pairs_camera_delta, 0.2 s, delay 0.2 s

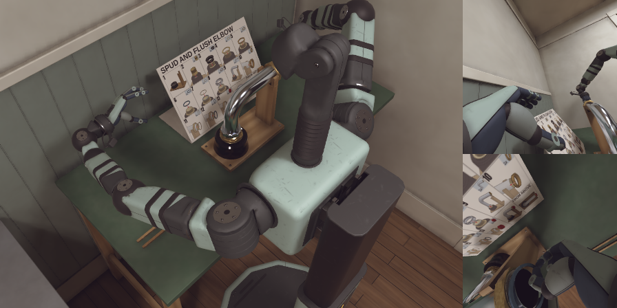R 162 -280 1519, -65 75 -11, 27 37 89, 0, tips 15 31 91, 16 44 91, 6 37 54, -8 36 48. L -264 -145 1319, 84 -7 54, -4 98 19, 76, tips 13 5 104, 18 -84 106, 3 -83 105, -10 -83 102. Base. Camera 2013, 0 -62 -79

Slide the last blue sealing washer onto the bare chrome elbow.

R: position x=+1 y=+0 z=+0 grip=+1 thumb thumb_x=+1 thumb_y=+4 thumb_z=-2 index index_x=+1 index_y=-3 index_z=-2 middle middle_x=+0 middle_y=+0 middle_z=+1 ring ring_x=+0 ring_y=+0 ring_z=+0 | L: position x=+0 y=+0 z=+0 rotation rx=+0.1 ry=+0.0 rz=+0.0 grip=+1 thumb thumb_x=+0 thumb_y=+0 thumb_z=+0 index index_x=+0 index_y=+1 index_z=-1 middle middle_x=+0 middle_y=+0 middle_z=+0 ring ring_x=+0 ring_y=+1 ring_z=+0 | base forward=+0 left=+0 turn_left=+0.0
